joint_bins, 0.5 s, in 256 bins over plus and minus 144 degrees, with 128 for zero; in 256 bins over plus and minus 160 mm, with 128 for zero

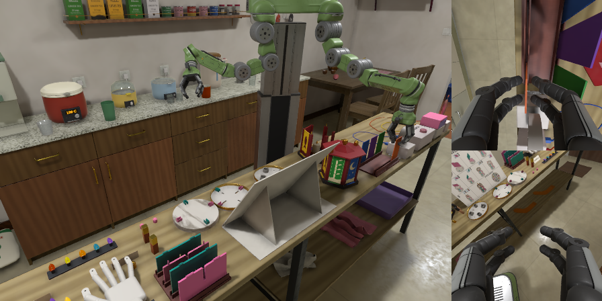R joints 86 -18 79 57 93 -130 86, 290 -610 285, 70 -6 -71, -23 -96 -15, 45, tips 18 -30 147, 18 30 147, -18 30 147, -18 -30 147. L joints 14 41 27 24 34 -109 51, 656 347 121, 3 2 -100, -86 -50 -4, 14, tips 18 15 147, 18 -15 147, -18 -15 146, -18 15 147. Torso joints 823. Base. Camera 1762 -648 709, -88 13 -46, 15 99 0

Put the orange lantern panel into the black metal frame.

128 128 128 128 128 128 128 91 128 128 128 128 128 128 128 128 128 128 128 128 128 129 127 128 127 129 127 28 128 128 128 128 128 128 128 128 128 128 128 128 128 128 128 128
